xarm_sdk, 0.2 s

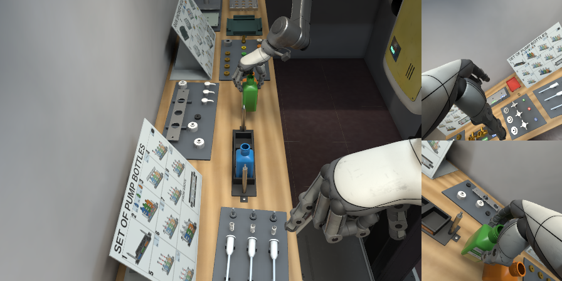R 483 -275 1004, 1 0 -100, 100 6 1, 48, tips 13 17 134, 26 80 135, 7 81 135, -11 44 65. L 414 536 1389, 0 0 -100, -100 0 0, 74, tips 9 10 133, 16 -112 134, 6 -47 80, -11 -44 72. Base. Camera 550 769 1760, 6 -71 -70, -100 -4 -4
right.set_servo_cartesian([483.4, -275.5, 1003.7, 179.7, 0.0, 93.3])
right.set_gripper_position(390)
right.move_thumb(13.0, 16.8, 134.0)
right.move_index(26.0, 80.4, 135.2)
right.move_middle(7.4, 80.7, 134.9)
right.move_ring(-11.0, 43.9, 65.0)
left.set_servo_cartesian([414.1, 536.5, 1389.2, 179.9, 0.0, -90.0])
left.set_gripper_position(604)
left.move_thumb(8.7, 10.1, 133.0)
left.move_index(16.3, -112.2, 134.2)
left.move_middle(6.3, -47.3, 80.1)
left.move_ring(-11.2, -43.6, 71.8)
base.move(0.0, 0.0, 0.0)

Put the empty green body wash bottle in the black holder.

right.set_servo_cartesian([495.2, -258.1, 1053.2, 179.8, 0.1, 93.4])
right.set_gripper_position(268)
right.move_thumb(14.1, 40.5, 129.4)
right.move_index(24.7, 69.3, 133.2)
right.move_middle(6.9, 69.4, 132.0)
right.move_ring(-11.0, 45.0, 62.0)
left.set_servo_cartesian([414.3, 536.8, 1388.9, 179.9, 0.0, -90.0])
left.set_gripper_position(603)
left.move_thumb(8.8, 9.9, 133.1)
left.move_index(16.8, -112.5, 134.8)
left.move_middle(6.3, -47.0, 80.6)
left.move_ring(-11.2, -43.6, 72.0)
base.move(0.0, 0.2, 0.0)
